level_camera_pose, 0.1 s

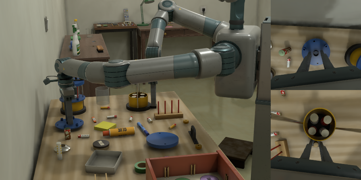R 78 660 1910, 0 100 0, 8 0 100, 32. L -323 653 1668, 1 100 0, -33 0 94, 42. Base. Camera 688, -1 30 96, 100 3 0
R519665727500600500508500600032 L419663667501600500467500594042 B500500500

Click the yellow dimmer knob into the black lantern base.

R520665728500600500508500600032 L419664667500600500467500594042
